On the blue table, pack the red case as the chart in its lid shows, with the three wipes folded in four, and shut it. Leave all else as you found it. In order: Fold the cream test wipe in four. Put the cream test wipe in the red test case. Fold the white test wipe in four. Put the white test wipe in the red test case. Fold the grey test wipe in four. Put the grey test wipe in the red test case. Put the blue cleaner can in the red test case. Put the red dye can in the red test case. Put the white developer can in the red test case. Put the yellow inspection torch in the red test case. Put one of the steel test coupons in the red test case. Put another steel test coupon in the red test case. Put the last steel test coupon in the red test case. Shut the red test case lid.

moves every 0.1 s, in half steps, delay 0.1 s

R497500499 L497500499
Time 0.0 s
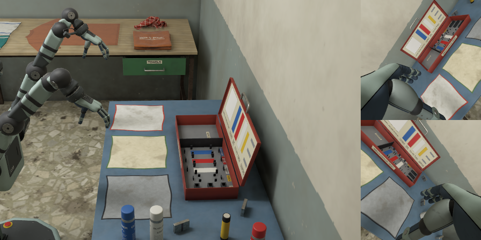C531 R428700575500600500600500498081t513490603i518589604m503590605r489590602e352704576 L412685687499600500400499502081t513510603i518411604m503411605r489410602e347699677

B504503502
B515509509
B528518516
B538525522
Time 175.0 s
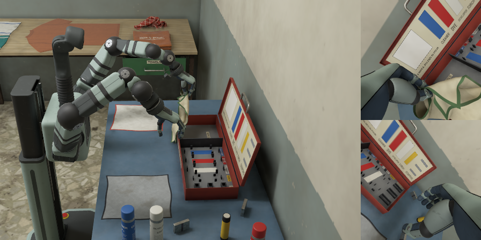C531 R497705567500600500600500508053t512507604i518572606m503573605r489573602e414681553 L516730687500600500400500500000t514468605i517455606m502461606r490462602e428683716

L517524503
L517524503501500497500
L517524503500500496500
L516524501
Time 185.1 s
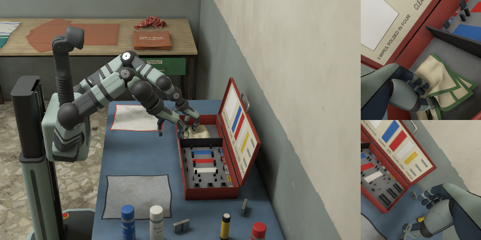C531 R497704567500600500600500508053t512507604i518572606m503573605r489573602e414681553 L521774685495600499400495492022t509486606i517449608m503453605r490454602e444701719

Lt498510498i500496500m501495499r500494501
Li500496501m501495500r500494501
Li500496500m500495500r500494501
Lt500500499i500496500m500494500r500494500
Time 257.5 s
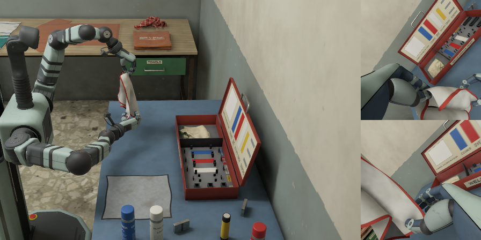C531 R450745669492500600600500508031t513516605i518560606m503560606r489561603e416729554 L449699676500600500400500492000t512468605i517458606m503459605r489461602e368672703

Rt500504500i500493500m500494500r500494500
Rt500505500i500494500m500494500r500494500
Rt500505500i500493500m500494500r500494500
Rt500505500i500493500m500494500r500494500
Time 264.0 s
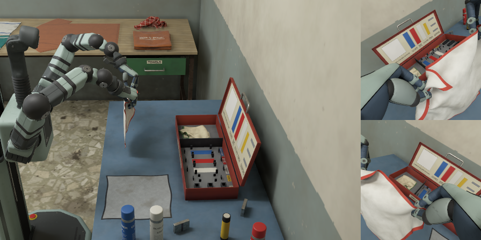C531 R453712636494593535598500518000t512536604i519542605m502538606r490538602e383679563 L450721676496591459400500510000t512468605i517457606m503459606r489461602e372689739

R497468499475496494500 L500520480487500501500
R497470499476496496500 L500520480487500501500
R498472501478498495500m502493496 L499520478487500501500
R498474501478498495500 L500518480489500501500
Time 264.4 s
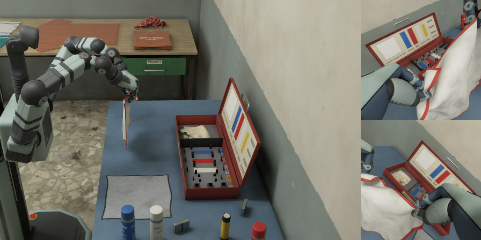C531 R453706635497598517598500520000t512537604i519542605m502538606r490538602e379673576 L450725672495587450400499510000t512467604i517457606m503459606r489461602e374693742

R498474501480498496500 L500516480491500500500
R497476499483498497500 L500516480491500500500
R497478499483498497500 L498514481491500500500
R497486499490500498500 L499508489494500501500
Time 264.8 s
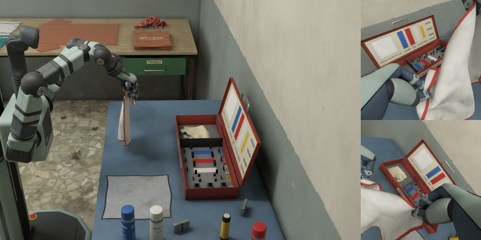C531 R453700635499600503598500522000t512537604i519542605m504539606r490538602e375670587 L450729668495583444400500510000t512467604i517457606m503459606r489461602e376696743

hold
hold
hold
hold
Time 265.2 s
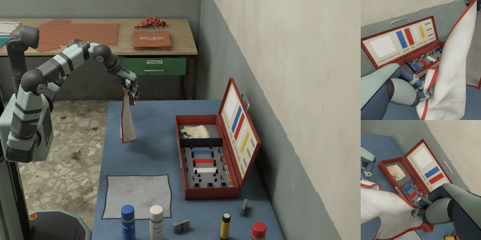C531 R453699635500600500598500521000t512537604i519542605m504539606r490538602e374670591 L450730667494581442400500510000t512467604i517457606m503459606r489461602e377698744

hold
R498500496 L498500496
hold
hold
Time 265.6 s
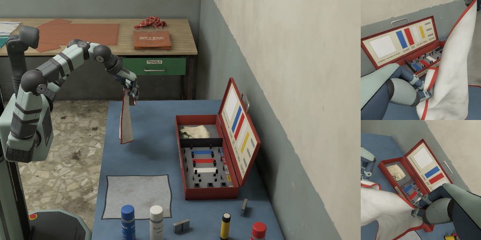C531 R453700635500600500598500521000t512537604i519542605m504539606r490538602e374670591 L450730667494582442400500510000t512467604i517457606m503459606r489461602e377698744

R497498497
hold
hold
hold
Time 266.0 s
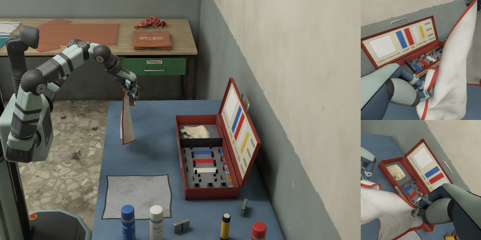C531 R453699635500600500598500521000t512537604i519542605m504539606r490538602e374670590 L450730667494582442400500510000t512467604i517457606m503459606r489461602e377698744

hold
hold
hold
hold
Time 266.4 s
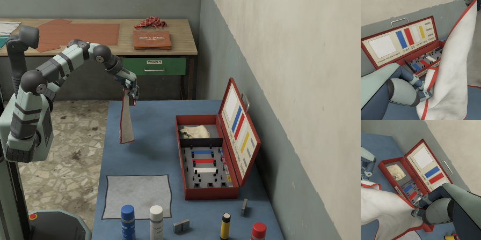C531 R453699635500600500598500521000t512537604i519542605m504539606r490538602e374670590 L450730667494582442400500510000t512467604i517457606m503459606r489461602e377698744

hold
hold
hold
hold
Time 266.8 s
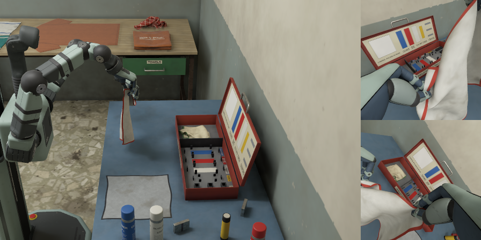C531 R453699635500600500598500521000t512537604i519542605m504539606r490538602e374670590 L450730667494582442400500510000t512467604i517457606m503459606r489461602e377698744

hold
hold
hold
hold
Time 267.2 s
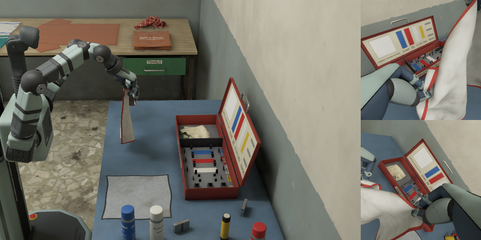C531 R453699635500600500598500521000t512537604i519542605m504539606r490538602e374670591 L450730667494582442400500510000t512467604i517457606m503459606r489461602e377698744

hold
L499498498502500499500t504476489m501507496
Lt502489495i500504498m501496499r499490502
Lt501512500i501483501m500480501r498479502
Lt501527500i500470500m500470500r500468501
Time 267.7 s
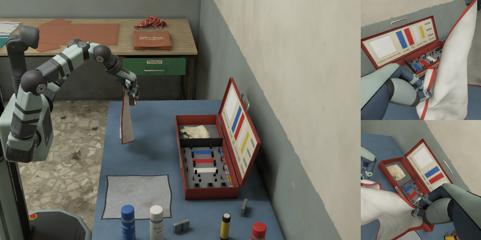C531 R453699635500600500598500521000t512537604i519542605m504539606r490538602e374670591 L451730667494582443400500510000t512467604i517456606m503456605r489457603e377697744

Lt501532501m501476500r501474499
Lt500522500i500480498m501485499
Lt500509499i500492499m501493499r501492498
hold
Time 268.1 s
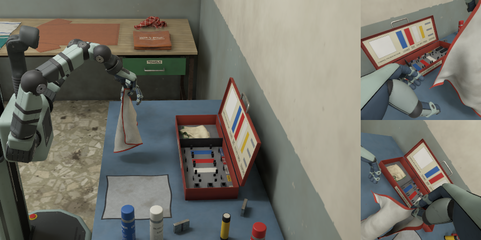C531 R453699635500600500598500521000t512537604i519542605m504539606r490538602e374670590 L451730667494582443400500510055t513495605i518427605m503429606r489428603e377697744

hold
Li500501500
Li500501500
hold
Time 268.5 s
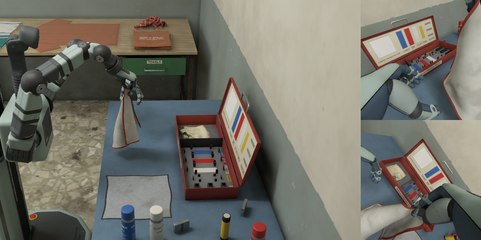C531 R453699635500600500598500521000t512537604i519542605m504539606r490538602e374670590 L451730667494582443400500510058t513496604i518426605m504426605r489425602e377697744

hold
hold
hold
hold
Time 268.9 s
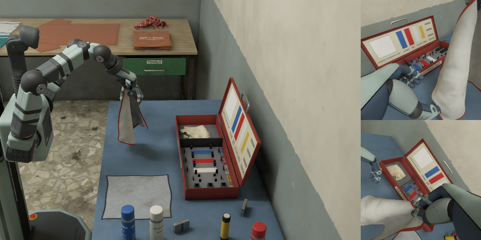C531 R453699635500600500598500521000t512537604i519542605m504539606r490538602e374670590 L451730667494582443400500510058t513496604i518426605m504426605r489425602e377697744

hold
hold
L498500501498500501500
L496502511494498501500
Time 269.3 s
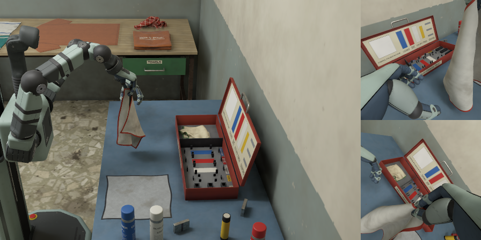C531 R453699635500600500598500521000t512537604i519542605m504539606r490538602e374670590 L451730667494582443400500510058t513496604i518426605m504426605r489425602e377697744

L496504520489498501500
L496506524487498500500
L496508524487496500500
L496508524485496500500
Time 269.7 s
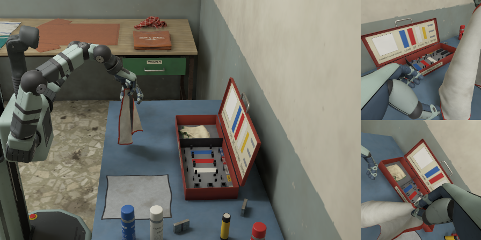C531 R453699635500600500598500521000t512537604i519542605m504539606r490538602e374670590 L450731671495577436400500508058t513496604i518426605m504426605r489425602e375702748

L497510521483496501500
L495512518478496501500
L496512515476496500500
L496514515476496500500
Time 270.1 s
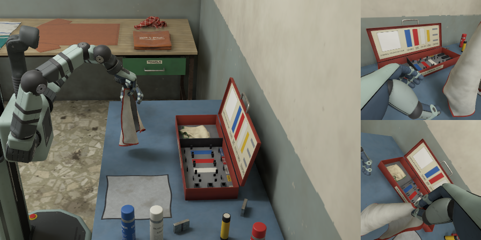C531 R453699635500600500598500521000t512537604i519542605m504539606r490538602e374670590 L450733675497566425400500504058t513496604i518426605m504426605r489425602e371709755

L496514515476496500500
L495516513475496498500
L494516511473494499500
L494516511473494499500
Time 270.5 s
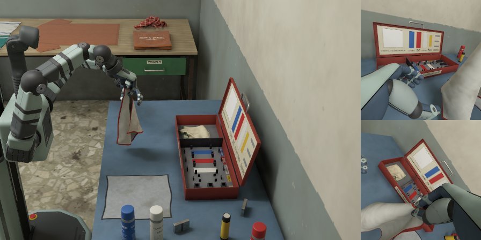C531 R453699635500600500598500521000t512537604i519542605m504539606r490538602e374670590 L449736679500551414400501501058t513496604i518426605m504426605r489425602e367719761

L493518510476496500500
L493518508476496500500
L492518506476496500500
L494518505478496499500
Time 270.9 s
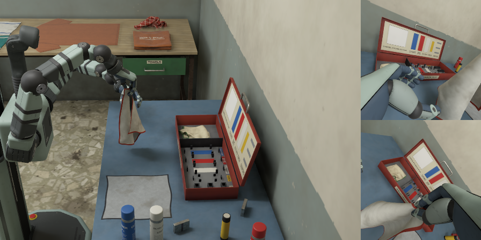C531 R453699635500600500598500521000t512537604i519542605m504539606r490538602e374670590 L448740681503533406400501497058t513496604i518426605m504426605r489425602e363727764

L495516503479496498500
L494516501479496498500
L494516501480496500500
L495514498485498500500
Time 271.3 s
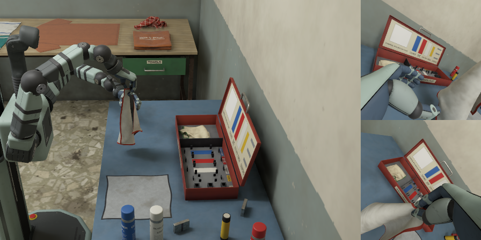C531 R453699635500600500598500521000t512537604i519542605m504539606r490538602e374670590 L447743682507517402400501493058t513496604i518426605m504426605r489425602e360733766

L495510498487498500500
L497504499
L497502499
L497500497500500500500
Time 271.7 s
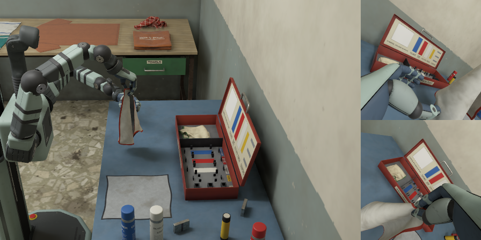C531 R453699635500600500598500521000t512537604i519542605m504539606r490538602e374670590 L447745682508510401400500492058t513496604i518426605m504426605r489425602e359735766

hold
hold
hold
hold
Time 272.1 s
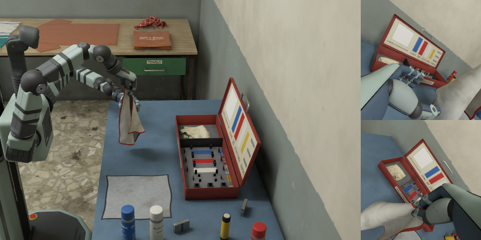C531 R453699635500600500598500521000t512537604i519542605m504539606r490538602e374670590 L447745682508509401400500492058t513496604i518426605m504426605r489425602e359735766

L498498496
L498496496
hold
hold
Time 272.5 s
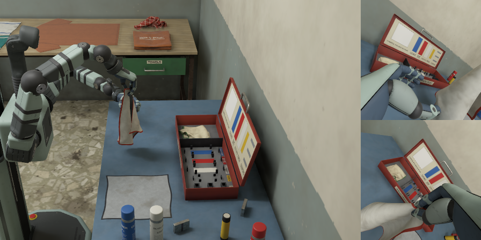C531 R453699635500600500598500521000t512537604i519542605m504539606r490538602e374670590 L447745682508510401400500492058t513496604i518426605m504426605r489425602e359735766

hold
hold
hold
hold
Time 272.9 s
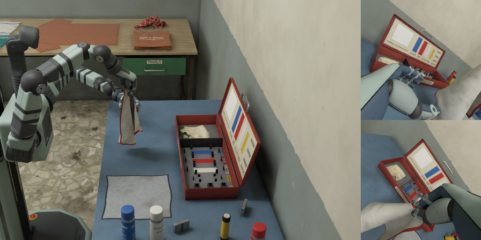C531 R453699635500600500598500521000t512537604i519542605m504539606r490538602e374670590 L447745682508510401400500492058t513496604i518426605m504426605r489425602e359735766

hold
hold
hold
hold
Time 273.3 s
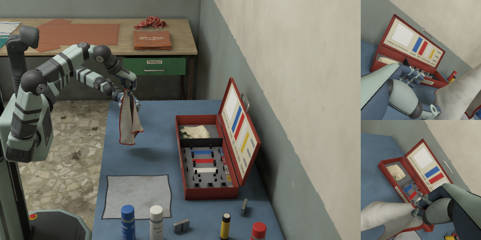C531 R453699635500600500598500521000t512537604i519542605m504539606r490538602e374670590 L447745682508510401400500492058t513496604i518426605m504426605r489425602e359735766

hold
hold
hold
hold
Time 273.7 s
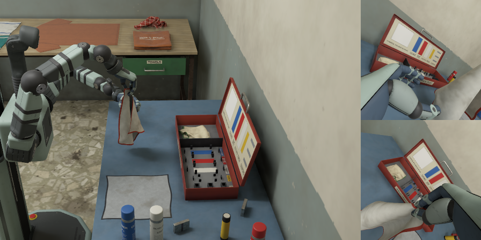C531 R453699635500600500598500521000t512537604i519542605m504539606r490538602e374670590 L447745682508510401400500492058t513496604i518426605m504426605r489425602e359735766

hold
hold
hold
hold
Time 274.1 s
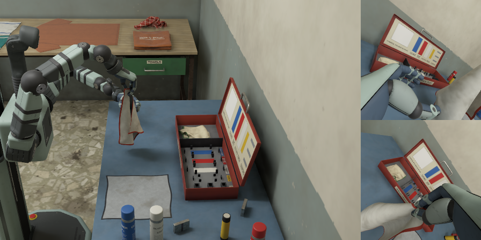C531 R453699635500600500598500521000t512537604i519542605m504539606r490538602e374670590 L447745682508510401400500492058t513496604i518426605m504426605r489425602e359735766

hold
hold
hold
hold
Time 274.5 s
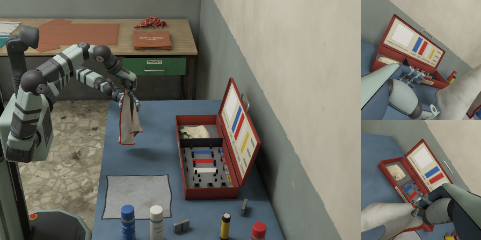C531 R453699635500600500598500521000t512537604i519542605m504539606r490538602e374670590 L447745682508510401400500492058t513496604i518426605m504426605r489425602e359735766

hold
hold
hold
hold
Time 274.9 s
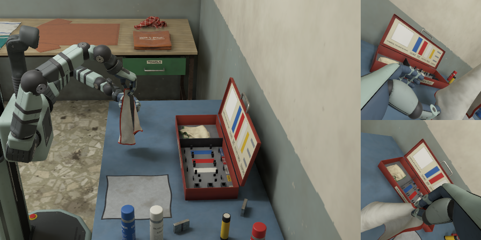C531 R453699635500600500598500521000t512537604i519542605m504539606r490538602e374670590 L447745682508510401400500492058t513496604i518426605m504426605r489425602e359735766

hold
hold
hold
hold
hold
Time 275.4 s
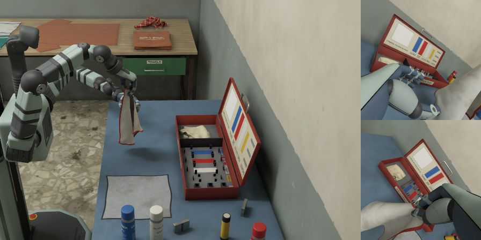C531 R453699635500600500598500521000t512537604i519542605m504539606r490538602e374670590 L447745682508510401400500492058t513496604i518426605m504426605r489425602e359735766

hold
hold
hold
hold
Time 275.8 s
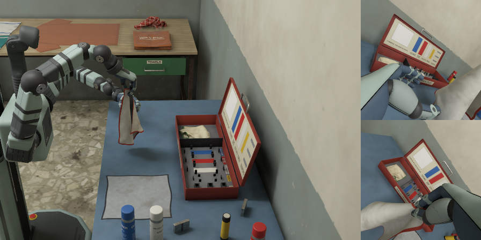C531 R453699635500600500598500521000t512537604i519542605m504539606r490538602e374670590 L447745682508510401400500492058t513496604i518426605m504426605r489425602e359735766

hold
hold
hold
hold
R497500495493500499500
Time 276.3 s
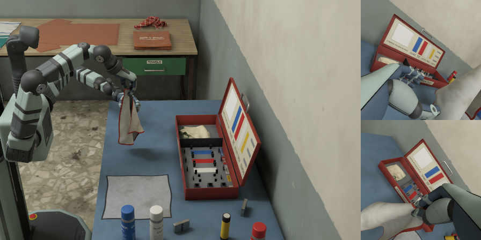C531 R453699635500600500598500521000t512537604i519542605m504539606r490538602e374670590 L447745682508510401400500492058t513496604i518426605m504426605r489425602e359735766

R498498492485498496500
R498498490482498495500
R498500490482500495500
R499500487480500494500
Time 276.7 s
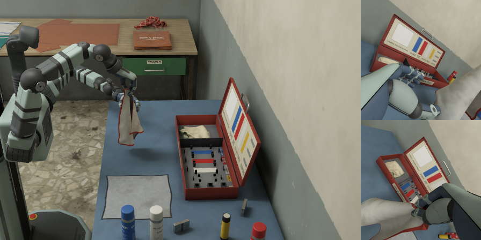C531 R453699634502600491597500522000t512537604i519542605m504539606r490538602e372670594 L447745682508509401400500492058t513496604i518426605m504426605r489425602e359735766

R499500487478500495500
R497500488476500496500
R497500488475500494500
R499500487472498493500e499508531
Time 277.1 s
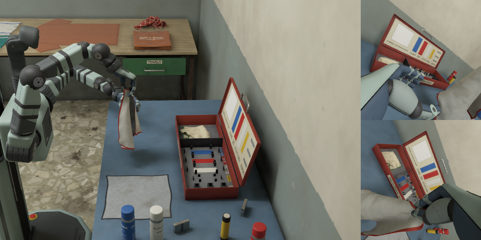C531 R453699631506597475597500522000t512537604i519542605m504538606r490538602e369670601 L447745682508510401400500492058t513496604i518426605m504426605r489425602e359735766

R498500486472498493500e504510529
R498502486472500493500e500510529
R498502486471500494500e498508529
R498500486471500494500e499508527
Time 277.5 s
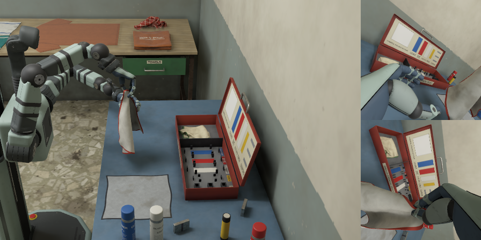C531 R453700628511589455597499523000t512537604i519542605m504538605r490538602e369671607 L447745682508510401400500492058t513496604i518426605m504426605r489425602e359735766

R500502485472500493500e499508522
R500502485472498493500e500508520
R497502484471498494500e499508518
R498502486471500494500e499508518
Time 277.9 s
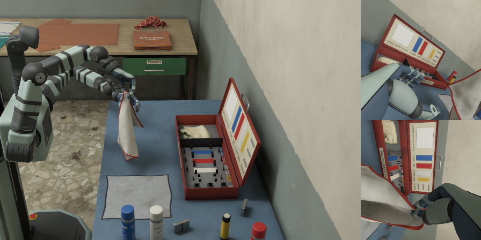C531 R454699625516576437597499524000t512537604i519542605m504538605r490538602e368673612 L447745682508510401400500492058t513496604i518426605m504426605r489425602e359735766

R498502486472500493500e499506518
R498504486472500493500e500506513
R498502486475498494500e501506513
R499502487478498495500e501504511
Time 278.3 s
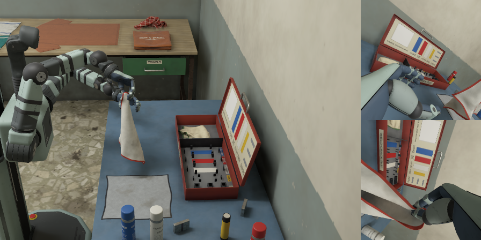C531 R454700622520560422597500524000t512537604i519542605m504538605r490538602e367674615 L447745682508510401400500492058t513496604i518426605m504426605r489425602e359735766

R499502487478500495500e501504511
R498502486478500495500e501504511
R499502487480500494500e502506508
R499502489482500495500e503506507
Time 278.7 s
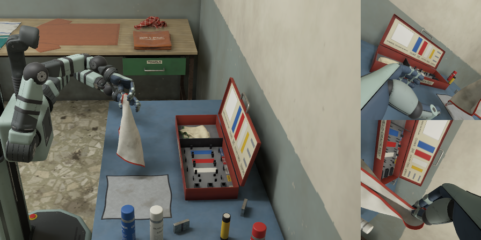C531 R454700619522545413597500525000t512537604i519542605m504538605r490538602e367674617 L447745682508510401400500492058t513496604i518426605m504426605r489425602e359735766

R498502490485500496500e505504506
R497500493490500498500
hold
hold
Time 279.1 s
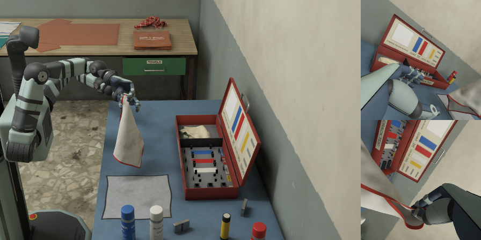C531 R454700617524534409597500525000t512537604i519542605m504538605r490538602e367675618 L447745682508510401400500492058t513496604i518426605m504426605r489425602e359735766

hold
hold
hold
hold
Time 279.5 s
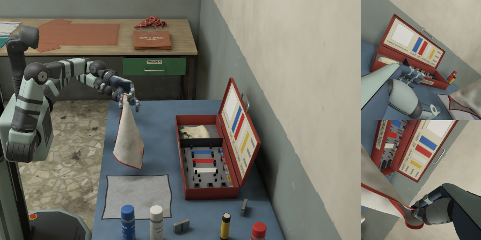C531 R454700617524534409597500525000t512537604i519542605m504538605r490538602e367675618 L447745682508510401400500492058t513496604i518426605m504426605r489425602e359735766

hold
hold
hold
hold
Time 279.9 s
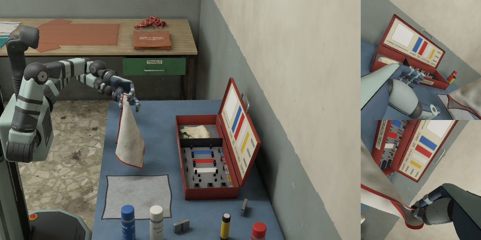C531 R454700617524534409597500525000t512537604i519542605m504538605r490538602e367675618 L447745682508510401400500492058t513496604i518426605m504426605r489425602e359735766

hold
hold
hold
hold
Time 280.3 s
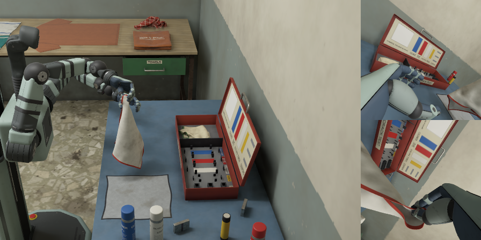C531 R454700617524534409597500525000t512537604i519542605m504538605r490538602e367675618 L447745682508510401400500492058t513496604i518426605m504426605r489425602e359735766

hold
hold
hold
hold
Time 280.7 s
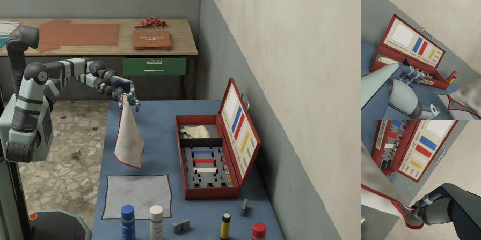C531 R454700617524534409597500525000t512537604i519542605m504538605r490538602e367675618 L447745682508510401400500492058t513496604i518426605m504426605r489425602e359735766

hold
hold
hold
hold
